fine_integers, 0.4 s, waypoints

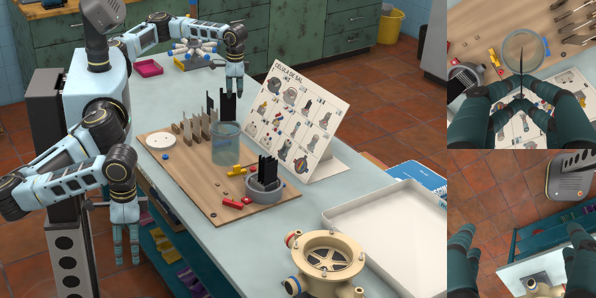R 132 -489 319, 0 0 -100, 0 100 0, 112, tips 19 -66 131, 19 66 131, -19 66 131, -19 -66 131. L 474 301 290, -1 1 -100, 5 100 1, 0, tips 19 6 130, 19 -6 130, -19 -6 130, -19 4 130. Base. Camera 248 -1570 1248, 8 84 -53, 100 -10 0
13172,-48942,31875,2,-31397,-7,11170,1856,-6590,13114,1857,6574,13120,-1857,6574,13120,-1857,-6575,13119,47426,30122,28981,-708,-31329,-102,0,1867,558,13006,1857,-587,13044,-1857,-550,13017,-1857,415,13029,0,0,0

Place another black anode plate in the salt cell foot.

13169,-49010,31842,1,-31391,-28,11170,1856,-6583,13117,1857,6567,13123,-1857,6567,13123,-1857,-6567,13123,51699,17514,21441,8053,-30319,-1,0,1867,-1478,11812,1857,2555,10904,-1857,2409,10921,-1857,-2543,10837,-14,16,2
